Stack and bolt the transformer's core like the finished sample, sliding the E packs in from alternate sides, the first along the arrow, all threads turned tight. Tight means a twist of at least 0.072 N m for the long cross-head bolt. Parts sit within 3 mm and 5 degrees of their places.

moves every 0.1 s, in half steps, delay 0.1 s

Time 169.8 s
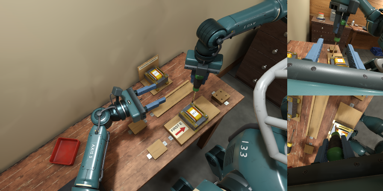C557 R536641356498600501600502493029e606591382 L500637341588505547547500412056e449636241

R496500499500386500500e489524510
R496500497500386500500
R496500497500386500500
R497500496500386500500e487520506
R497498494500386500500
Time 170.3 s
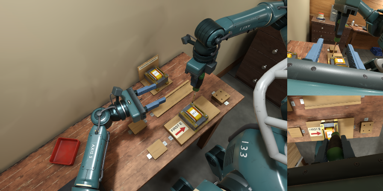C557 R535641355499600499553501585029e603598385 L500637341588505547547500412056e449636241

R497498494500386502500
R499502494500394500500e489520506
R501510496500434500500
R500514498
R500510500
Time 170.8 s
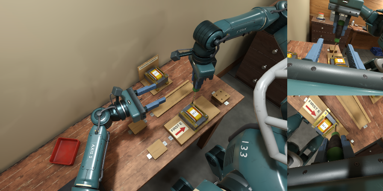C557 R534642354500600499483501599029e601602386 L500637341588505547547500412056e449636241

hold
hold
R500506502498548500500
R501506504500596500500
R501506504500614500500e513478494
R501506506498616500500
